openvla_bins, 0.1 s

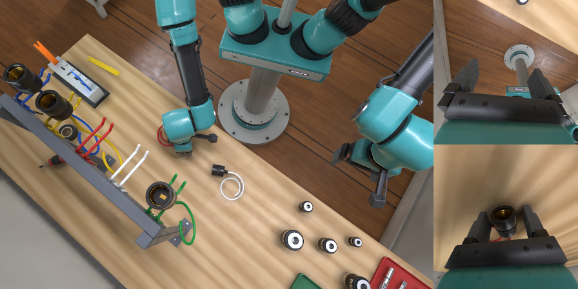R -112 0 862, 0 29 96, 10 95 -29, 62. L 360 54 621, 0 30 95, -91 -40 12, 94. Camera 842, 0 -30 -95

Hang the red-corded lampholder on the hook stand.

128 128 128 128 128 128 61 128 128 128 128 128 128 255
